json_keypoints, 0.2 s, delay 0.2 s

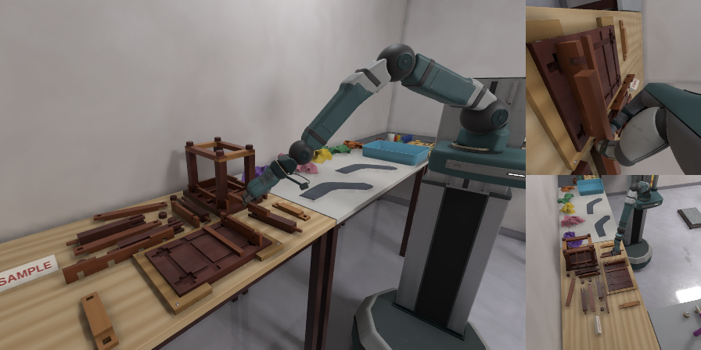R 560 -527 908, -5 -64 -77, 100 -8 0, 3, tips 15 33 124, 16 59 125, 7 45 63. Base. Camera 1105 1 1267, -72 -61 -33, -65 76 0
{"arm": {"points": [565.9, -450.3, 999.9, 547.9, -526.1, 907.9, 571.3, -528.0, 907.8], "thumb": [15.4, 33.5, 124.0], "index": [15.7, 59.2, 125.3], "middle": [6.7, 44.8, 62.8]}, "base": [0.0, 0.0, 0.000]}

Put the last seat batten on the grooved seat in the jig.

{"arm": {"points": [566.0, -450.4, 999.8, 549.6, -526.4, 907.8, 569.5, -528.0, 907.8], "thumb": [16.5, 46.2, 120.4], "index": [18.2, 46.8, 121.2], "middle": [6.6, 44.8, 62.7]}, "base": [116.7, 1.0, 0.021]}
